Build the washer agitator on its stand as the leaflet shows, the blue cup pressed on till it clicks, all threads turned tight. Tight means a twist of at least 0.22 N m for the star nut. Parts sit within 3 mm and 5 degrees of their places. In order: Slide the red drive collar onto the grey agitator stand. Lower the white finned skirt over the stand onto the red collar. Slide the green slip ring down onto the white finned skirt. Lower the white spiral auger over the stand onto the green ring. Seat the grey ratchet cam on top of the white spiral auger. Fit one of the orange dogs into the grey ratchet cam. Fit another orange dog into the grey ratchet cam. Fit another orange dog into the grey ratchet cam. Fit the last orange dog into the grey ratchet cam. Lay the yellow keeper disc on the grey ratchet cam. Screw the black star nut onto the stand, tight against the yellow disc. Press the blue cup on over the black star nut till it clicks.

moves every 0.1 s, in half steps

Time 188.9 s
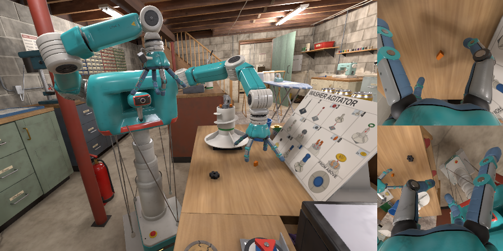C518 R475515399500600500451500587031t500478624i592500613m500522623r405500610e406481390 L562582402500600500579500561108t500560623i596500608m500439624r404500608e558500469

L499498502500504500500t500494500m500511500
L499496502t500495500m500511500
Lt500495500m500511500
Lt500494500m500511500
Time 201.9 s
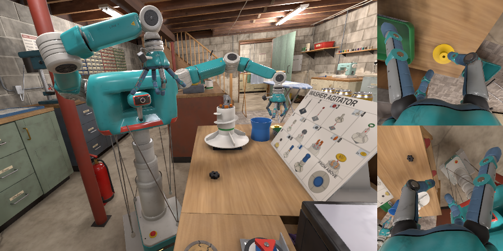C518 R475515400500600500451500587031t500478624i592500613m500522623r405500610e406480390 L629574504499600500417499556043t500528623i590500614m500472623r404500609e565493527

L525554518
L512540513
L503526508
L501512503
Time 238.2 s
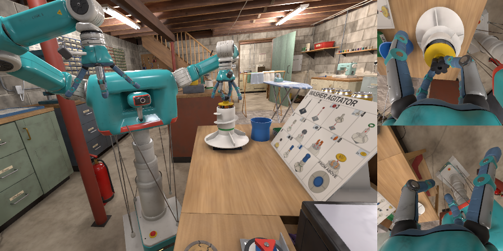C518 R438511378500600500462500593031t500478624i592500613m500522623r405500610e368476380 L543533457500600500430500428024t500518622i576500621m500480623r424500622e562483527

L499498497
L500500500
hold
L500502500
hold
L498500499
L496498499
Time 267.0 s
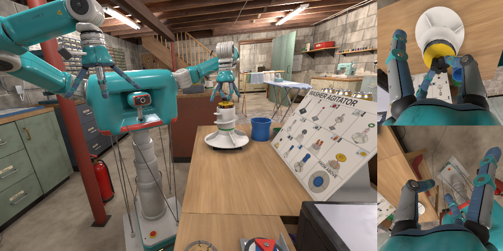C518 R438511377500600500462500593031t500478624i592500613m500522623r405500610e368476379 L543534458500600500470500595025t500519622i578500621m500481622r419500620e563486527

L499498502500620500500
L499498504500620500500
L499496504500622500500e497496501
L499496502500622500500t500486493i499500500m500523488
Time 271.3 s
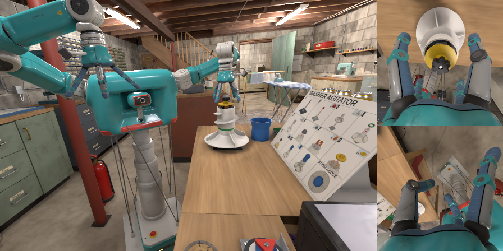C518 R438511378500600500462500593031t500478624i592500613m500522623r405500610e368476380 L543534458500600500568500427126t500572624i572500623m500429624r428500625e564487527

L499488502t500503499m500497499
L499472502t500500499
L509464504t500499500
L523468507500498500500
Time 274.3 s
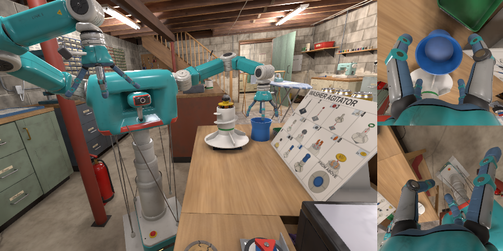C518 R438511378500600500462500593031t500478624i592500613m500522623r405500610e368476380 L593563470500600500595500470126t500570623i570500623m500430623r430500623e563491533

L496536505
L497534503t500495500i495500500m500504500r505500500
L497528501t500487500i488500500m500512500r513500500
L499518502i488500500
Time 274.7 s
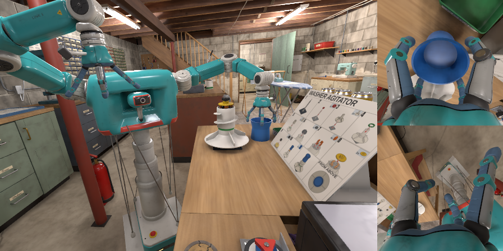C518 R438511378500600500462500593031t500478624i592500613m500522623r405500610e368476380 L592570470500600500595500470111t500561623i562500623m500438624r438500623e564492532

L500506500t500491500i489500500m500511500r512500500
L499500502t500495500i488500500m500511500r512500500
Lt500496500i489500500m500511500r510500500
Lt500500501i499500500m500500499r501500500
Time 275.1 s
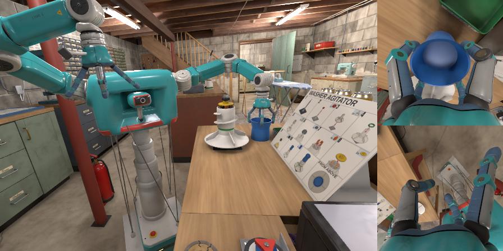C518 R438511378500600500462500593031t500478624i592500613m500522623r405500610e368476380 L592571470500600500595500470097t500556623i555500623m500446623r445500623e564493532

Lt500494502i483500500m500516500r518500500
Lt500481500i465500495m500533496r535500495
Lt500471498i453500489m500545490r547500489
hold
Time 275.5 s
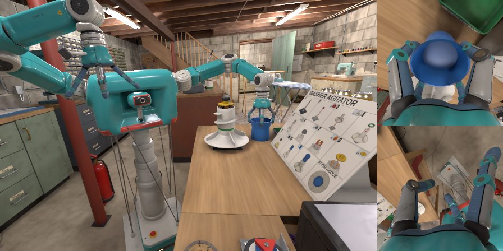C518 R438511378500600500462500593031t500478624i592500613m500522623r405500610e368476380 L592571470500600500595500470094t500554624i553500623m500447623r447500623e564493532

Lm500544489r545500488
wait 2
L500476500
L496454499500498500500
L489436494500488500500
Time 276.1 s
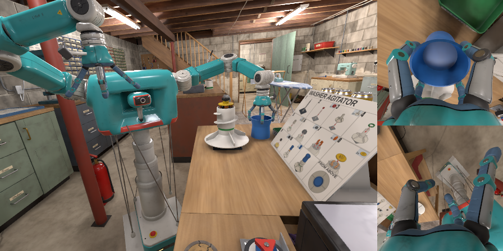C518 R438511378500600500462500593031t500478624i592500613m500522623r405500610e368476380 L592566470500600500596500471094t500554624i553500623m500447623r447500623e563491533

L482424487500476500500
L474406477500462500500
L468394473500450500500
L461386468500438500500
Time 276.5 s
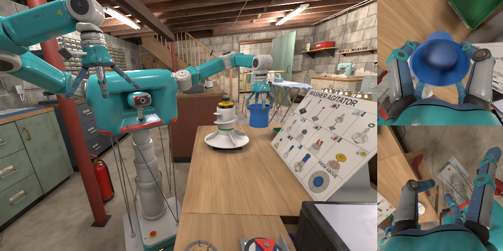C518 R438511378500600500462500593031t500478624i592500613m500522623r405500610e368476380 L587547466500600500600500497094t500554624i553500623m500447623r447500623e562488533

L458386465500432500500
L457386462500432500500e509492465
L455388461500434500500e511492455
L455396461500440500500e510490446
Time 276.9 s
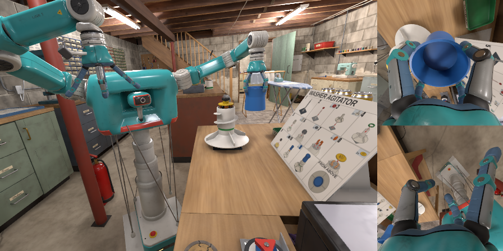C518 R438511378500600500462500593031t500478624i592500613m500522623r405500610e368476380 L578523457500600500589500545094t500554624i553500623m500447623r447500623e564487526

L456408464502450501500
L459426467500466500500
L464444471500482500500i455501488r545501488
L472466479500492500500i455501488r545501488
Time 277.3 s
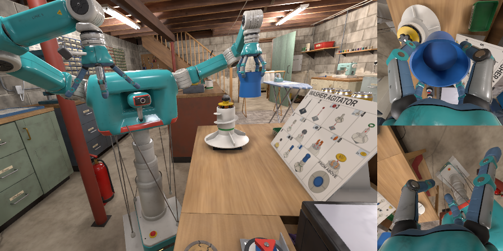C518 R438511378500600500462500593031t500478624i592500613m500522623r405500610e368476380 L569507450500600500574500567094t500554624i553500623m500447623r447500623e565485515

L480480484i455501488r545501488
L490492492i455501488r545501488
L496496499i455502488r545502488
Li455502488r545502488
Li455502488r545502488
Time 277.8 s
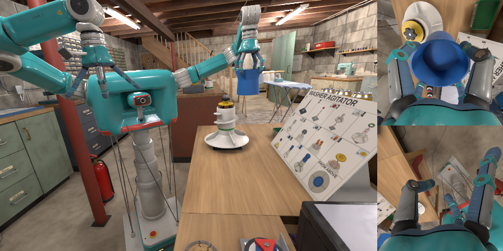C518 R438511378500600500462500593031t500478624i592500613m500522623r405500610e368476380 L566505448500600500573500568094t500554624i553500623m500447623r447500623e565484512

Li455502488r545502488
Li455502488r545502488
Li455502488r545502488
Li455502488r545502488
L495496502i455502488r545502488
L476496512i455502488r545502488
L454496521497500501500i455502488r545502488
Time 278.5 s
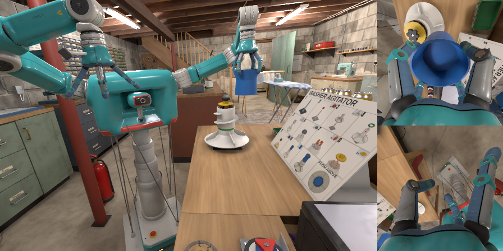C518 R438511377500600500462500593031t500478624i592500613m500522623r405500610e368476380 L563505449500600500573500568094t500554624i553500623m500447623r447500623e565484513

L430498531i455502488r545502488
L417498537i455502488r545502488
L423500535i455502488r545502488
L436504527i455502488r545502488
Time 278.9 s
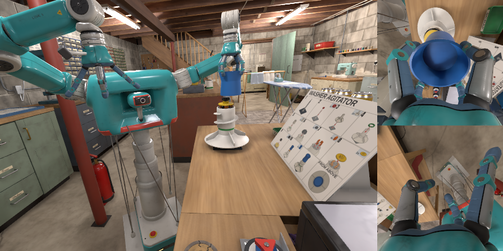C518 R438511378500600500462500593031t500478624i592500613m500522623r405500610e368476380 L547506456500600499573501568094t500554624i553500623m500447623r447500623e564483519

L461516519i455502488r545502488
L481532510i455502488r545502488
L494546504i455502488r545502488
L499552502i455502488r545502488
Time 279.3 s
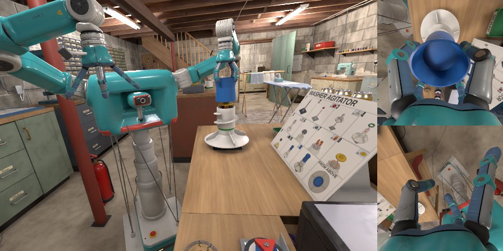C518 R438511378500600500462500593031t500478624i592500613m500522623r405500610e368476380 L543514457500600499573501568094t500554624i553500623m500447623r447500623e564484523

L499542502i455503488r545503488
L499524502498500499500i455503488m500545489r545503488
L499510502i455503488r545503488
Li455503488r545503488
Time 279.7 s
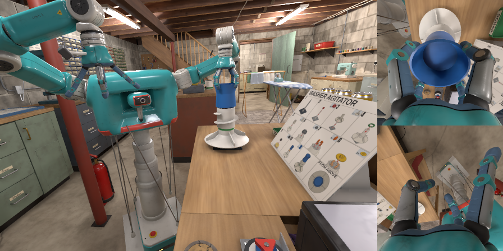C518 R438511378500600500462500593031t500478624i592500613m500522623r405500610e368476380 L543520458500600499573501568094t500554624i553500623m500447623r447500623e563485525

Li455503488r545503488
Li455503488r545503488
Li455503488r545503488
L499500502i455503488r545503488
L500504500t500474497i455503488r545503488
L499506502i455503488r545503488
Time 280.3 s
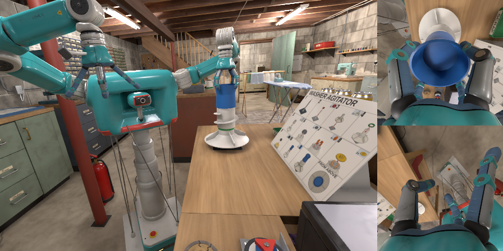C518 R438511378500600500462500593031t500478624i592500613m500522623r405500610e368476380 L543521457500600499573501568094t500554624i553500623m500447623r447500623e563485525

L497506501i455503488r545503488
L499506502t500474498i455503489r545503488
L499506502i455503488r545503488
L499506502i455503488r545503488
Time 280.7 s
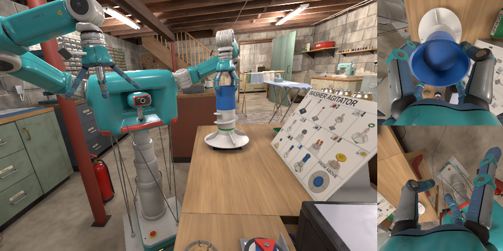C518 R438511378500600500462500593031t500478624i592500613m500522623r405500610e368476380 L543523457500600499573501568094t500554623i553500623m500447623r447500623e563485526

L499504502i455503488r545503488
L499496502i455503489r545503488
Li455503489r545503488
Li455503489r545503488
Li455503489r545503488
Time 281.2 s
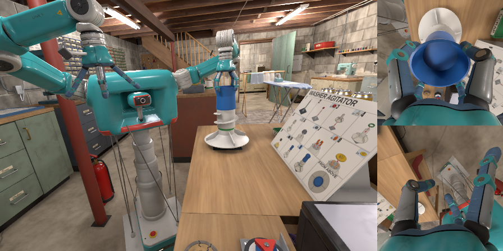C518 R438511378500600500462500593031t500478624i592500613m500522623r405500610e368476380 L543523457500600499573501568094t500554623i553500623m500447623r447500623e563485526

Li455504489r545503488
Li455504489r545504488
L499498502t500470496i450503485m500550485r550503484
L499502502t500459491i439503473m500561474r561503472
L499508502t500458490i438503471m500562472r562503470
L499512502i437503471m500563471r562503470
L500518500i438503471r562503470
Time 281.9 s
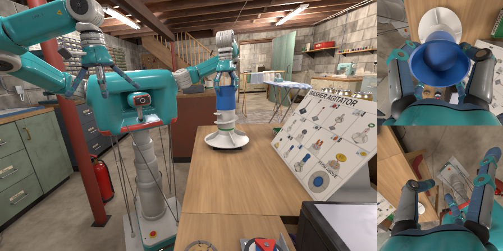C518 R438511378500600500462500593031t500478624i592500613m500522623r405500610e368476380 L543523458500600498573502568092t500552623i552500623m500447623r448500623e563485526

L500522500i438503471r562503470
L500524500
L499526502
L499528502
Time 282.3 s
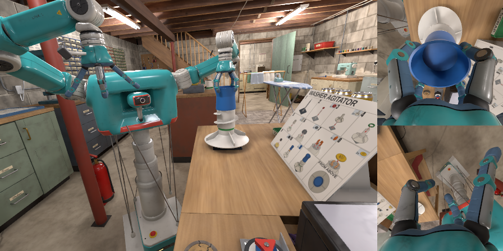C518 R438511378500600500462500593031t500478624i592500613m500522623r405500610e368476380 L543524457500600497573502568092t500553622i552500623m500447623r448500623e563485526

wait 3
L499522502
L499516502
L499512502
L499510502
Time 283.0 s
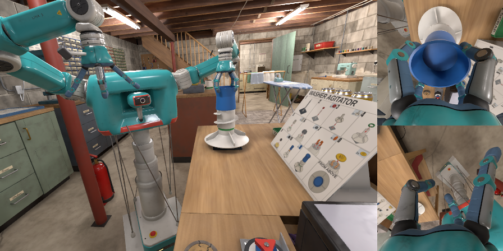C518 R438511378500600500462500593031t500478624i592500613m500522623r405500610e368476380 L543523457500600497573502568092t500553622i552500623m500447623r448500623e563485526

hold
L499510502
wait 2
L499504502
L499500502
L499498502
L499496502
L499494502
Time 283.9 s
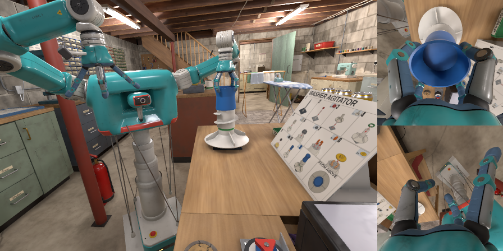C518 R438511378500600500462500593031t500478624i592500613m500522623r405500610e368476380 L543523457499600498573502568093t500553623i552500623m500447623r448500623e563485526

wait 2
Lt500478499i464500493m500537493r537500493
Lt500499500i500500501m500500501r500500501
Lt500502500i501500500m500499500r499500500
Lt500502500i502500500m500498500r498500500
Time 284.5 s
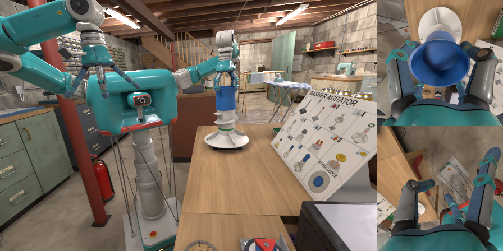C518 R438511378500600500462500593031t500478624i592500613m500522623r405500610e368476380 L543523457500600498573502568097t500555622i555500623m500445624r445500623e563485526

L499496502t500503500i502500500m500498500r498500500
Lt500507500i506500500m500493500r493500500
Lt500516500i516500500m500484500r484500500
Lt500513500i514500500m500488500r487500500
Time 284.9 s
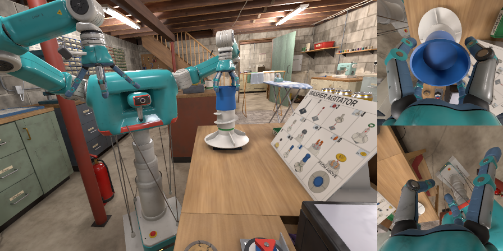C518 R438511378500600500462500593031t500478624i592500613m500522623r405500610e368476380 L543523457500600498573501568121t500568623i566500623m500433624r434500624e563485526

L499484502t500506500i508500499
L501468503i501500500
L506458511
L517458523
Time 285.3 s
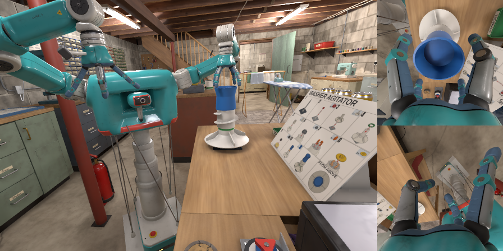C518 R438511377500600500462500593031t500478624i592500613m500522623r405500610e368476380 L544516459500600499573501568126t500570623i570500623m500430623r430500623e563485525

L533458538
L545460551
L554462566
L561466575
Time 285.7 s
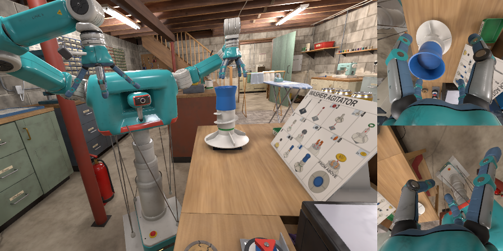C518 R438511378500600500462500593031t500478624i592500613m500522623r405500610e368476380 L555508470500600498573501568126t500570623i570500623m500430623r430500623e559483536

L559474570
L552482560
L539490545
L527494532
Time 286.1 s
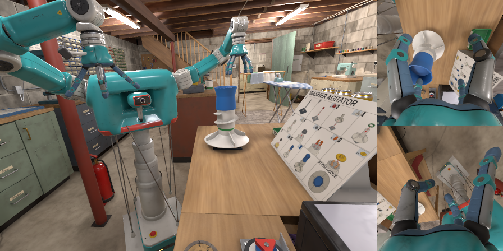C518 R438511378500600500462500593031t500478624i592500613m500522623r405500610e368476380 L565505482500600498573502568126t500570623i570500623m500430623r430500623e553481547

L514496518
hold
hold
hold
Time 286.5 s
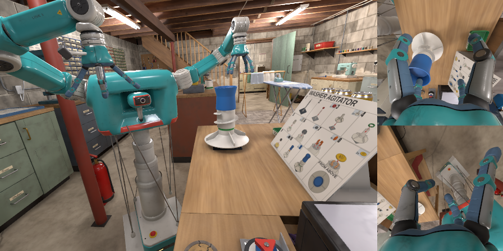C518 R438511378500600500462500593031t500478624i592500613m500522623r405500610e368476380 L566505483500600498573501568126t500570623i570500623m500430623r430500623e552481548

hold
hold
hold
hold
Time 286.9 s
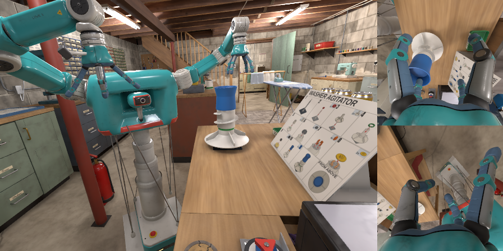C518 R438511378500600500462500593031t500478624i592500613m500522623r405500610e368476380 L566505483500600498573501568126t500570623i570500623m500430623r430500623e552481548

hold
hold
hold
hold
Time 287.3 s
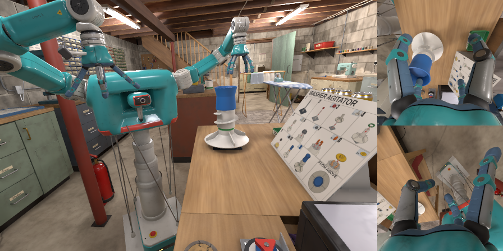C518 R438511378500600500462500593031t500478624i592500613m500522623r405500610e368476380 L566505483500600498573501568126t500570623i570500623m500430623r430500623e552481548

done
